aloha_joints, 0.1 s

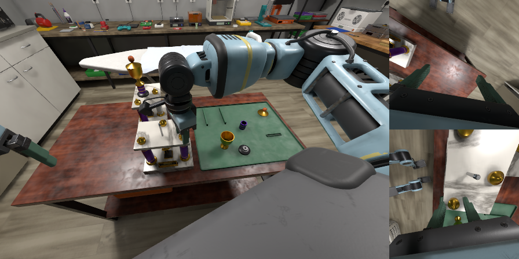R joints 131 33 -96 110 97 -87 165, 466 -115 178, 0 0 -100, 100 4 0, 41. L joints 127 54 -80 111 -81 103 -122, 477 265 246, 0 0 -100, 0 100 0, 110. Torso joints 342. Base. Head -26 49. Camera 205 -34 519, 59 -28 -76, -44 -90 0
[2.221, 0.937, -1.389, 1.930, -1.419, 1.795, -2.126, 1.00, 2.287, 0.572, -1.670, 1.925, 1.700, -1.513, 2.874, 0.37, 0.342, 0.000, 0.000, 0.000, -0.451, 0.859]

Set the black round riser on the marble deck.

[2.222, 0.937, -1.388, 1.931, -1.419, 1.795, -2.126, 1.00, 2.290, 0.575, -1.667, 1.927, 1.703, -1.517, 2.874, 0.59, 0.342, 0.000, 0.000, 0.000, -0.451, 0.859]
